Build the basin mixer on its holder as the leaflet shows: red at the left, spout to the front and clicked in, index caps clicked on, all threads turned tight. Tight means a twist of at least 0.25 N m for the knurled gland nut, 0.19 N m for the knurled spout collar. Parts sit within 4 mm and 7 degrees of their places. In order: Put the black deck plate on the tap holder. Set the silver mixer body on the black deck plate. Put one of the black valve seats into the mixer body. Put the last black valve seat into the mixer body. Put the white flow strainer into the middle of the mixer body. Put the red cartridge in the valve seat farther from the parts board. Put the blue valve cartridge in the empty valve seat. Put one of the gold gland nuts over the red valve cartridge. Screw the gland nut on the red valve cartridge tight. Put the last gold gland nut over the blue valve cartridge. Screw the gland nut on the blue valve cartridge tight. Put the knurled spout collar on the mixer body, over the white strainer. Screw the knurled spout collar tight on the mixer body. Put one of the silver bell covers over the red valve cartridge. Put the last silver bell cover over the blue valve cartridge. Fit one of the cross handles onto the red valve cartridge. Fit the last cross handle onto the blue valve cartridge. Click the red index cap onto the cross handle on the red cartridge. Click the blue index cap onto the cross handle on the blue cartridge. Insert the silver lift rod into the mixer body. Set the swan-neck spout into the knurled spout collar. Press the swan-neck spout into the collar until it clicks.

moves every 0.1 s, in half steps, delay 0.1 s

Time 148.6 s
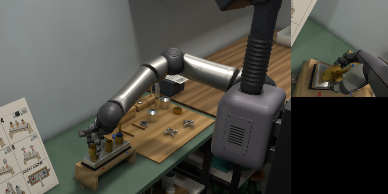C527 R477703554500600500461500592036t509515604i523563606m506565605r491537547e534637586

Ri498505500m499503500r500498506
Rt502499500r500498506
Ri499499500
R500488500500498500500r500500503
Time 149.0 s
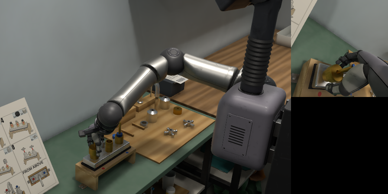C527 R477703554500600500461500592047t511510604i520570605m505570605r491534552e534637586

R500470500500496500500
R510448513500488500500t501499500
R528434535500478500500i500501500e535456562
R548438565500468500500e556454594
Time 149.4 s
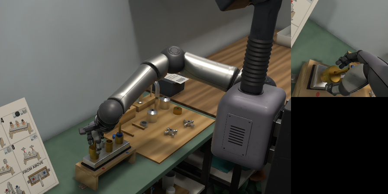C527 R477700554500600500459500591047t512509604i520569605m505570605r491534555e535635587

R567460590500466500500e575462617
R578482607500466500500e592472625
R585496615500466500500e607482625
R586502616501466498500e620492619
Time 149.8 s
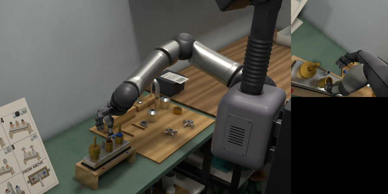C527 R485693566499600500444499583048t513509604i520570605m505570605r491534555e545628603

R586502616501466498500e633498612
R586504616501468498500e645508601
R586504616500468500500e657514588
R584506616500468500500e669526577
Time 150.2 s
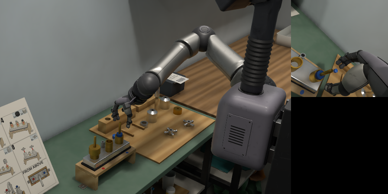C527 R499693585499600501430499571048t513509604i520570605m505570605r491534555e565627621

R584504616500466500500e677538561
R581504619500466500500e684546543
R581504619500468500500e682558523
R577504621500468500500e671564504
